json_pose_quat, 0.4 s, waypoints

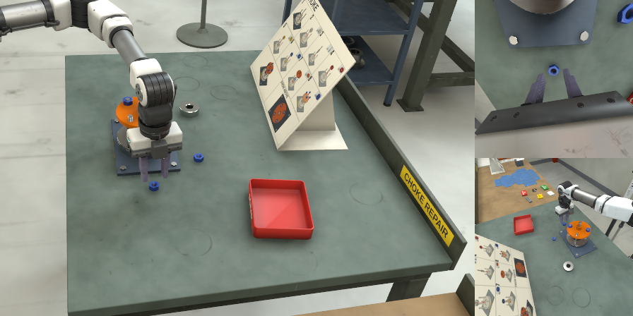R 647 -280 44, 0 0 -100, 100 -3 0, 36. Base. Camera 327 -1217 896, 38 68 -62, 90 -42 10
{"arm": {"position": [0.647, -0.280, 0.044], "rotation": [0.001, 0.717, 0.697, -0.002], "gripper": 0.036}, "base": [0.000, 0.000, 0.000]}

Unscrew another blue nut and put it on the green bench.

{"arm": {"position": [0.660, -0.252, 0.143], "rotation": [0.002, 0.922, 0.388, -0.003], "gripper": 0.035}}
